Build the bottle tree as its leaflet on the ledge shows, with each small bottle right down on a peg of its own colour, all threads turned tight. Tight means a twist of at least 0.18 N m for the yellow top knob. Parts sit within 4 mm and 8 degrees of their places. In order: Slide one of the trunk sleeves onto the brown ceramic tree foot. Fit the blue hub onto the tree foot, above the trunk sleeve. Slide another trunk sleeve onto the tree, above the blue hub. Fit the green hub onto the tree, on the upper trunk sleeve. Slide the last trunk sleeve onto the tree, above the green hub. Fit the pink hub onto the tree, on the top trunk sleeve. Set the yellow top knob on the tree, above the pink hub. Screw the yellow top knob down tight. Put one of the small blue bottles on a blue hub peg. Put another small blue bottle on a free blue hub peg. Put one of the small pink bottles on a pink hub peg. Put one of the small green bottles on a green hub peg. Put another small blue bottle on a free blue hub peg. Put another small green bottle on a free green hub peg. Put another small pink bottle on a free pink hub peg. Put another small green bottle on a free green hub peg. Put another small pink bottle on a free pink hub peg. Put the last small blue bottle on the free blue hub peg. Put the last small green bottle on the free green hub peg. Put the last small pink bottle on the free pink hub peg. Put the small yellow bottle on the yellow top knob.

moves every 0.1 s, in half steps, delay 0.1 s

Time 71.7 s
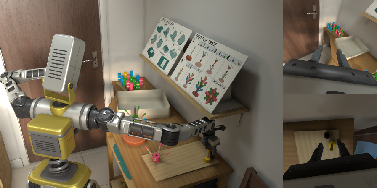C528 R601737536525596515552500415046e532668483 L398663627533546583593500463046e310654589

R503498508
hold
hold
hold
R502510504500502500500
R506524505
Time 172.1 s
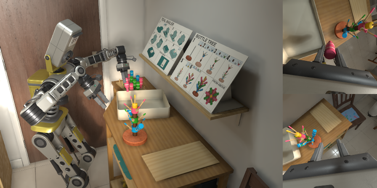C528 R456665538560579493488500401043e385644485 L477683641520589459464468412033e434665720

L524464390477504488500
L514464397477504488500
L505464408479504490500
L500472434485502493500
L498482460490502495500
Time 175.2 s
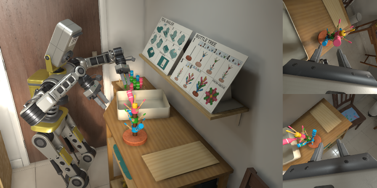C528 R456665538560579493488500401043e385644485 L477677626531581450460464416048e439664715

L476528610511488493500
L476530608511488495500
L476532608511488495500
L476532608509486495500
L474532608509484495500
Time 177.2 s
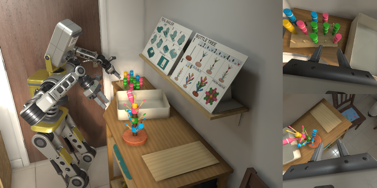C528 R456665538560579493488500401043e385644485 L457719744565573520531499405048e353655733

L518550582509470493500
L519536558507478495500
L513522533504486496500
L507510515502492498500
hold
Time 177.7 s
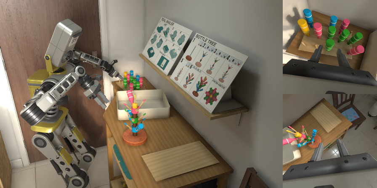C528 R456665538560579493488500401043e385644485 L461728757563569535548501412048e359662736

hold
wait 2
L506506505
L515516509
L527530515
L533538517
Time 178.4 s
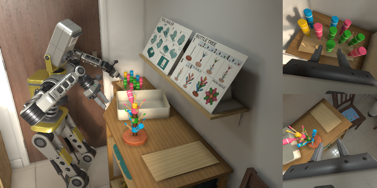C528 R456665538560579493488500401043e385644485 L463730759563569536548501412048e364664737

L529530515
L519520510
L510510505
hold
hold
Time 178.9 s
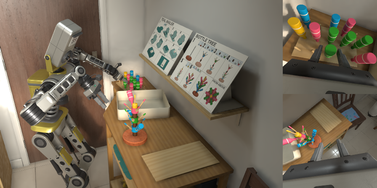C528 R456665538560579493488500401043e385644485 L469736762563569536548501412048e370665739

L500500502500500500480
hold
L500500500
hold
L500498500
L500486500500500500493
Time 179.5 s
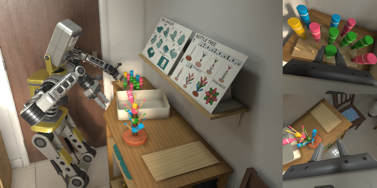C528 R456665538560579493488500401043e385644485 L469736762563569536548501412032e370665739

L500470500500500500504
L500452498
L500440496
L501448494500506502500
L504462482502514502500
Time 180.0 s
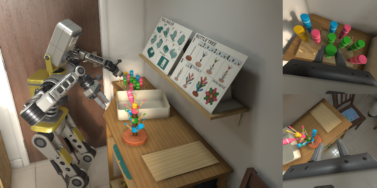C528 R456665538560579493488500401043e385644485 L469725761563569535548501412032e366662738

L508468455504522504500e488496497
L511466423506528505500
L515462403506528505500
L514462395505528507500
L514460393505526507500
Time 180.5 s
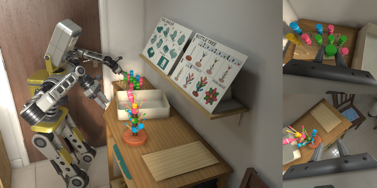C528 R456665538560579493488500401043e385644485 L471717746566571525529506405032e364660737

L514460393506524505500
L514458393506524505500
L514456395506522505500
L512454397506522505500
L512452397506522505500
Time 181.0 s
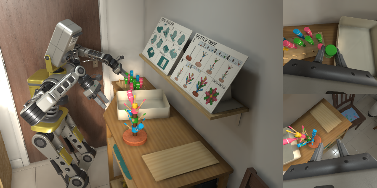C528 R456665538560579493488500401043e385644485 L474705717567573514507513401032e372660739

L512450397506522505500
L512450397506522505500
L511450399506524505500
L511450399506524505500
L509448398508522505500
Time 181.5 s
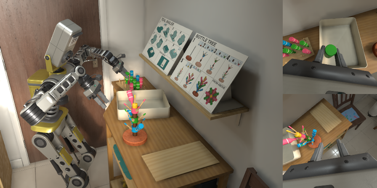C528 R456665538560579493488500401043e385644485 L477690687565576503483519403032e399662739

L509448398508522505500e614488462
L509448398507524507500e611474452
L507448400507524507500
L507448398508524505500
L507448398508526505500
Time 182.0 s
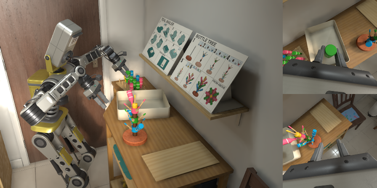C528 R456665538560579493488500401043e386645485 L479676659561579495461525411032e428656725

L507450398508526505500
L506452396507528507500
L506454394509528507500
L504456394509530507500
L504462394509532507500e539458409
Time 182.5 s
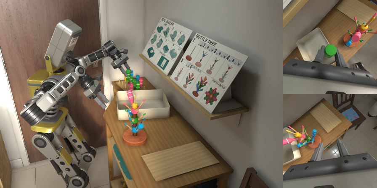C528 R456665538560579493488500401043e386645485 L481663631553584488438528426032e447646701

L504468392509532507500
L502476392511534507500
L502484392511536507500
L502496394511536507500
L499508398511534507500
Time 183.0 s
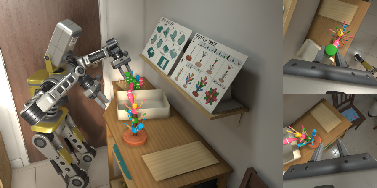C528 R456665538560579493488500401043e385644485 L482656602541589482417529453032e453638674

L499524401511534509500
L501536406511536509500
L500552412511536509500
L498566415511534509500
L497578421511532509500
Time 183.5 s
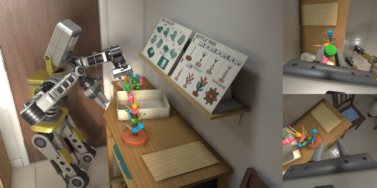C528 R456665538560579493488500401043e385644485 L481664578528594481405525483032e453639655

L499584428511530507500
L500584440509528507500
L499578450507522507500
L499560466504516504500
L500536480502510502500
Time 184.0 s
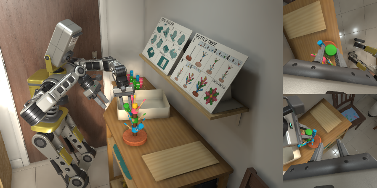C528 R456665538560579493488500401043e385644485 L481688559515598485402517513032e450651633

L501516492
hold
hold
hold
hold
L501506506
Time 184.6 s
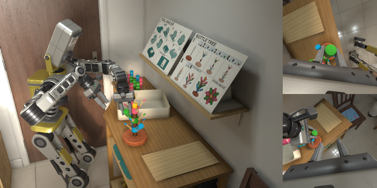C528 R456665538560579493488500401043e385644485 L481691557514598485403516516032e449652632

L505514514
L508524523
L512532527
L513540531
L513540533
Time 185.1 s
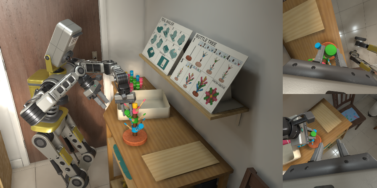C528 R456665538560579493488500401043e385644485 L483697562514598485403516516032e453656639

L510532527
L506522519502502498511
hold
L500502502500500500500
L500500500
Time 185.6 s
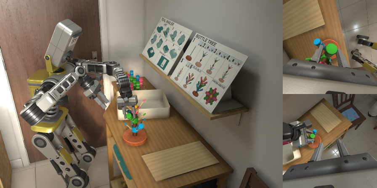C528 R456665538560579493488500401043e385644485 L485703567515598485403517517043e455659644

L500498502
L500488502
L496472504
L493454505
L491442509500500500505
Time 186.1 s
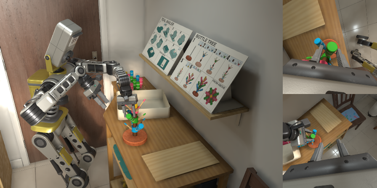C528 R456665538560579493488500401043e385644485 L484699568514598485403517516043e455656644

L491448507498496502500
L489464507494492503500
L481468512487486507500
L472464525483478508500
L462458543481472510500
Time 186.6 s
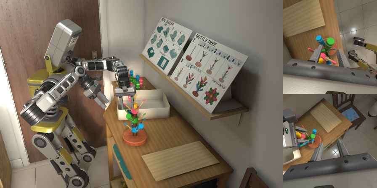C528 R456665538560579493488500401043e385644485 L480687571513597480401514507048e456652652

L454456560483470510500
L453458576485468511500
L454462588489466509500
L461472597493466507500
L466480601493466507500
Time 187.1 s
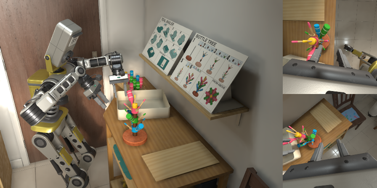C528 R456665538560579493488500401043e385644485 L468676590513594470403506476048e456651677

L474488606495468508500
L480494609497468506500
L486498609500470504500
L490504610500470504500
L496508612500470504500
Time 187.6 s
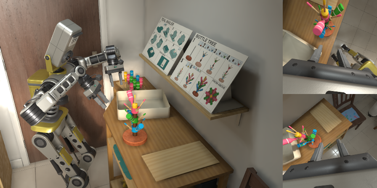C528 R456665538560579493488500401043e385644485 L463674619518594470414500448048e447653703

L500512612500470504500
L502514611502470504500
L504518609502472502500
L508520609502472500500
L510522609502472500500
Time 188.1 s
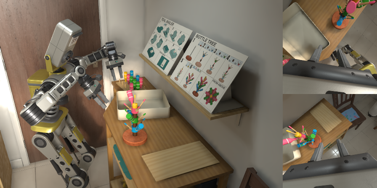C528 R456665538560579493488500401043e385644485 L463678649524594476432498427048e428659726

L510524607502472500500
L512526608502472500500
L514528608502472500500
L514528608502472498500
L514530608502472498500
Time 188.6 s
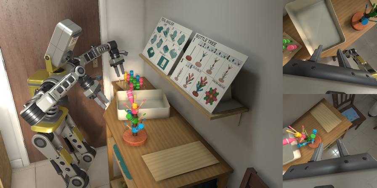C528 R456665538560579493488500401043e385644485 L466685678529594484454499411048e404662737

L514532606502472498500
L516532606502472498500
L516532606504472498500
L516534606504472496500
L516536604502470496500e463502505
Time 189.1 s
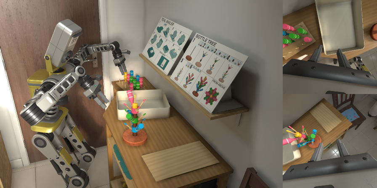C528 R456665538560579493488500401043e385644485 L470693707534594494478501402048e387660740

L516536604502470496500e472504501
L516536604502472496500
L512538606502470496500
L512536606503470494500
L512536606505470494500
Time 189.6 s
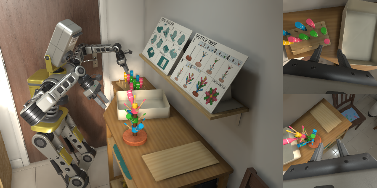C528 R456665538560579493488500401043e385644485 L474702733537593504503503400048e383660740

L512538604505470494500
L510538603503468494500
L508538605503468492500
L506538605503468492500
L504538603503466492500
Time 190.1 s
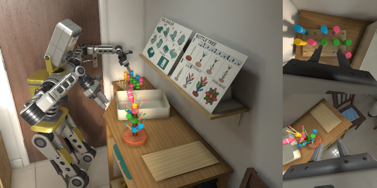C528 R456665538560579493488500401043e385644485 L477714765539590519535504406048e386660740

L501538602503464490500
L499538602503466490500
L495534596503468490500
L494530584501470490500
L497520558501478492500
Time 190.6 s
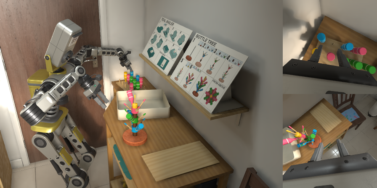C528 R456665538560579493488500401043e385644485 L476724792538587532562502422048e394663739

L497512534502486496500
L499504514
L500500504500498498500
L502500500
hold
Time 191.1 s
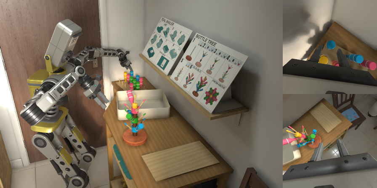C528 R456665538560579493488500401043e385644485 L476726799538585536569500428048e396664739

hold
hold
L504510502
L509522507
L517536514
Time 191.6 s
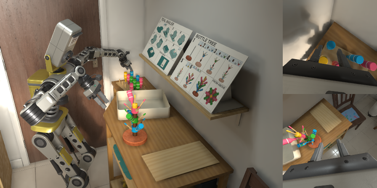C528 R456665538560579493488500401043e385644485 L477728800538585536569500428048e399666739

L522544518
L519540516
L511528513
L505512507
hold
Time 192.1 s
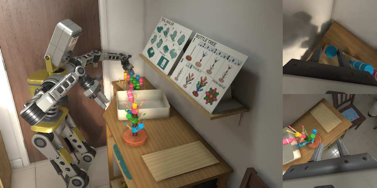C528 R456665538560579493488500401043e385644485 L480737803538585536569500428048e409672735

hold
L500500500500500500479
hold
L500500500
hold
L500498500
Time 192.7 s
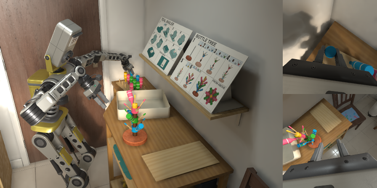C528 R456665538560579493488500401043e385644485 L481737803538585536569500428032e409672735

L500486500500500502495
L500472500
L500452500
L498440500
L498450500502502500500
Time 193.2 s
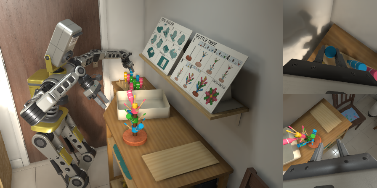C528 R456665538560579493488500401043e385644485 L481727803537586536569501428031e407668736

L498468498504508504500
L501470488507516509500
L498462476511524513500
L496448459511528515500
L495438443511530515500
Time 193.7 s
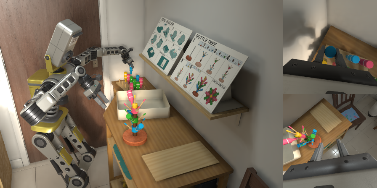C528 R456665538560579493488500401043e385644485 L480718799536586537558510419031e402666738

L493432427511532515500
L492432417509532513500
L492434411507530511500e461496506
L493440407507528511500e471500505
L493444403505526509500e478502504
